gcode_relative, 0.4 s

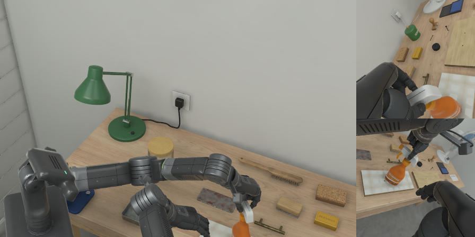R 382 -86 288, 0 0 -100, 100 0 0, 96, tips 15 -12 123, 21 106 124, 4 106 125, -13 107 122, -28 104 102. L 621 -17 231, 0 -1 -100, -100 1 0, 10, tips 15 -30 124, 15 -64 125, 7 -45 62, -10 -42 56, -22 -42 51. Camera 68 -863 1409, 27 72 -64, 94 -33 2

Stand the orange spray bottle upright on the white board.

T1 G91 G1 X0.4 Y0.2 Z-0.1
T2 G91 G1 X0.3 Y-0.3 Z0.2 A0.0 B0.0 C0.0 S17.8
T2 M100 (thumb) 0.2 7.5 0.3
T2 M100 (index) -0.2 -6.6 0.3
T2 M100 (middle) 0.0 0.2 1.4
T2 M100 (ring) 0.1 1.2 1.1
